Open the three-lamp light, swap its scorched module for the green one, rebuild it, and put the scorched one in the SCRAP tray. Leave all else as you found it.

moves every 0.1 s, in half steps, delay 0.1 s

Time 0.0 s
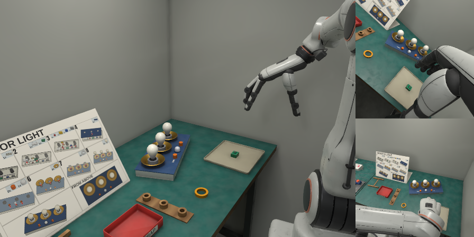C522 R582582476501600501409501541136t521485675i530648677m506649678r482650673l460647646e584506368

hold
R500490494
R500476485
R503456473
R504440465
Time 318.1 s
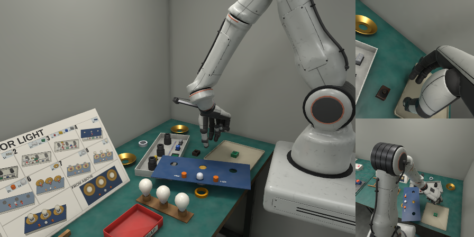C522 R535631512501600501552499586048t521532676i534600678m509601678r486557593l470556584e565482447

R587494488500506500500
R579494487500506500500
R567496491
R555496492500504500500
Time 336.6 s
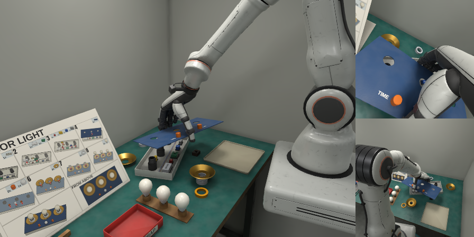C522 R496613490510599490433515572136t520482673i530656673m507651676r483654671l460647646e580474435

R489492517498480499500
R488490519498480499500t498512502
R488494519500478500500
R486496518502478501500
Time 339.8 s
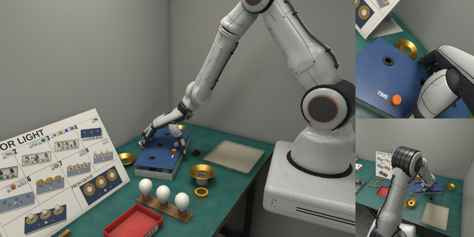C522 R484640507497600501403497522136t522482673i530655673m506651676r482653671l460647646e561491462

R503514499
R503512499
R503508499
R503504499
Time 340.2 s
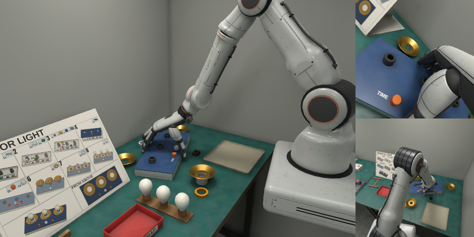C522 R484644506497600501403497522136t522482673i530655674m506651676r482653671l460647646e559493464

hold
hold
R501498498t497510502i500484505r501494502
Rt499503501i500495502m500499500r500498501
Rt500499500i500501500m500501500r500501500l500501500
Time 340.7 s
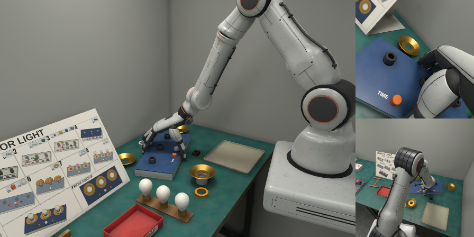C522 R484644506497600501403497522136t522481673i530655673m506651676r482653671l460647646e558494464

Rt500499499i500501499m500502499r500501499l500502499
Rt500499499i500501499m500502499r500502498l500502499
Rt500498498i500501498m500502498r500502498l500503498
Rt500495496i500505496m500507495r500507495l500507495
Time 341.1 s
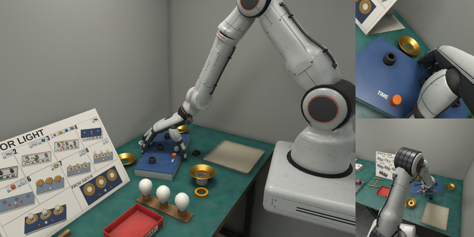C522 R484644506497600501403497522136t522479672i530657672m506653675r482655670l460649645e558494464

Rt497492495i500506496m500509495r500508494l501509494
Rt498494497i500504497m500507496l500508494
Rt500497499i500501499r500503498l500505496
R502494501m500501499
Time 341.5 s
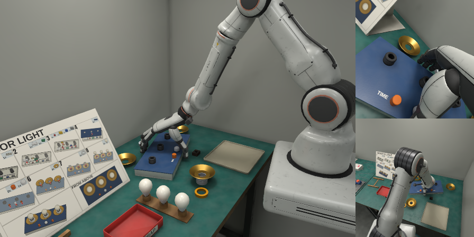C522 R483644506497600501403497522136t520471667i530663668m506662670r482663664l460658638e558494464

R503476499
R503456499
R503450499
R503458499
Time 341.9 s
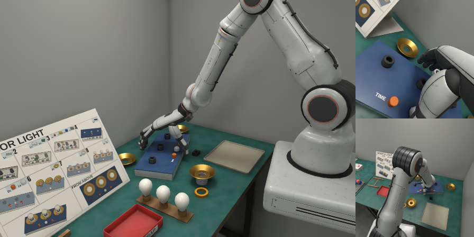C522 R484639507497600501403497522136t521471667i530663668m506663669r482664664l460660636e561491462

R501476498
hold
hold
hold
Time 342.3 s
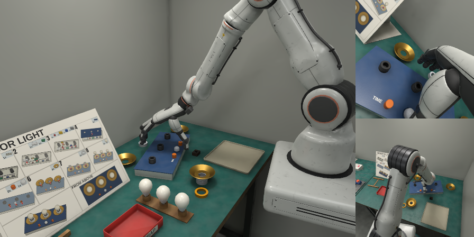C522 R484634506497600501403497522136t521471667i530663668m506663669r482664664l460660636e563488459

hold
Rt500501501i500498502m500500501r500498501
Rt500505504i502494505m501496503r499474503l501489508
Rt500512507i503486509m502491506r501419488l504444516
Rt501512507i503485508m503488507r503401447l509404488
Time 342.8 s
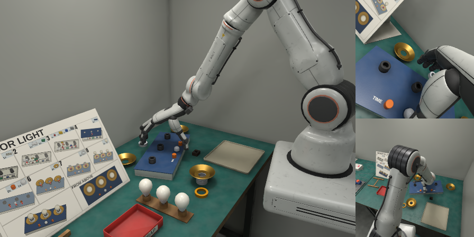C522 R484634506497600501403497522136t521472669i531661670m506662670r482656666l460658638e563488459

Rt500509504i502492504m502490506r504433433l509414443
Rm501495503r503476453l507459436
Ri500501500r501497484l502493466
Rr500499497
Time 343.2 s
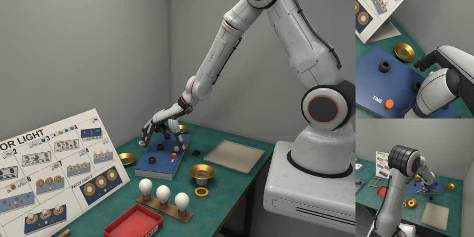C522 R484634506497600501403497522136t521484675i534648677m509650678r486558603l470554596e563488459

R503496499t500507501i500497501m500497500r500500493l500501496
R507484494500494500500t500512501i500491501m500491500
R515470485500488500500t500515501i500486501m500488500
R529466467500476500500t500506500m500488500
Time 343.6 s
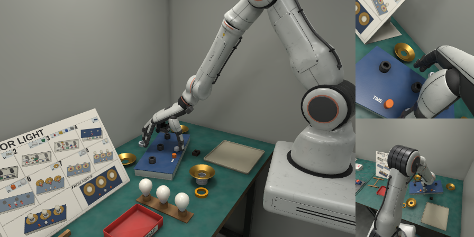C522 R484633506497600501402497521131t522492676i534644678m509646678r486557595l470555586e564487459

R543472449498464499500i500500499m500498500
R556484432498452499500t500509501i500499500m500497500r500501498l501500499
R566494424499444497500t500503500m500498500r500501500
R570498419499438497500i500495500m500495500
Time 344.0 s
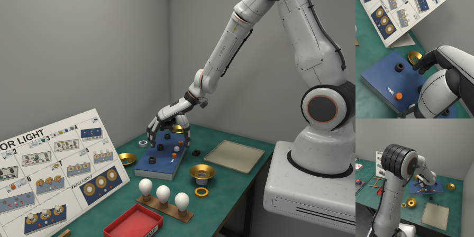C522 R492627496496600501400496495115t522501677i534636678m509637678r486557594l470556585e571482455

R568500420496438498500t500503500i500498500m500498500r499500500
R566502424496442498500t500514501i500494501m500493500r500500496l500500497
R563502426497446497500t500499500i500499500m500499500r500499500l500500501
R553502435497456497500r500500501l500500501
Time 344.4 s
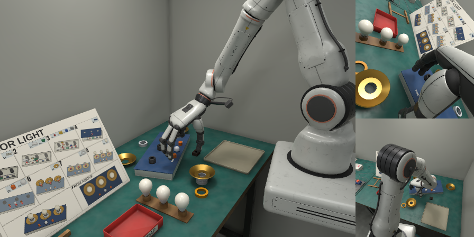C522 R508626477496600501415497447097t522511677i534629679m509630678r486557592l470556583e576479451

R544500447497468497500i500502499m500502500
R535500458497478497500
R523500471496486498500
R512500486496492498500t500499500
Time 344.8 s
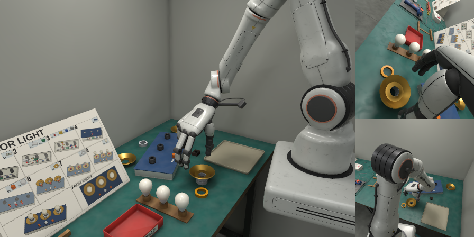C522 R516626467497600500428498431107t521503677i534631678m509631678r486557594l470556584e577478449

hold
R501500498
R501500498
hold
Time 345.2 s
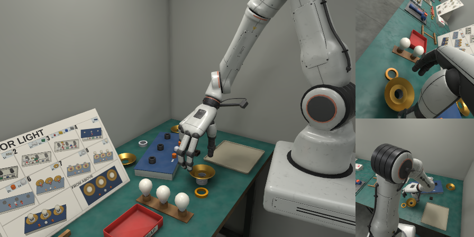C522 R518626465498600498430497428108t521502677i534631678m509631678r486557594l470556584e577478449

hold
R510510498
R516522493
R516528492
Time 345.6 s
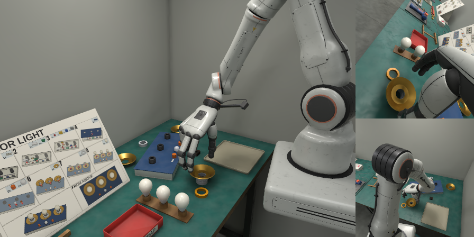C522 R519628465498600498430497428108t521502677i534631678m509631678r486557594l470556584e577478450

R511530494
R507530499
R502528501
R502522501
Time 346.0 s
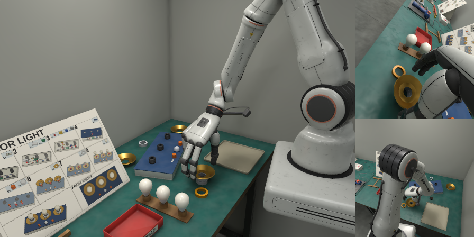C522 R521635464498600498431497428108t521502677i534631678m509631678r486557594l470556584e574481454

R501516498
R501508498
hold
R502498501
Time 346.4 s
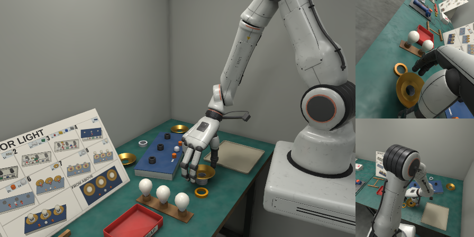C522 R521638464498600498431497428108t521502677i534631678m509631678r486557594l470556584e572483456

Rt500503500i500496500m500497500
Rt500508500i500491500m500492500
Rt500501500i500499500m500499500
Rt500505500i500498500m500498500r500500498l501500498
Rt500502500i500497500m500498500r500500501l501500500
Rt500504500i500494500m500495500r500500501
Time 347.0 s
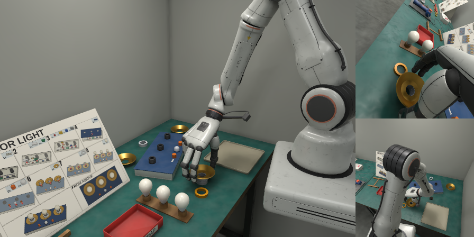C522 R521638464498600498431497428100t521506677i534627678m509627678r486557593l470556584e572483456

Rt500504500i500495500m500495500
Rt500504500m500495500
Rt500501500i500499500m500499500
Rt500505500i500497500m500499499r500501497l500500497
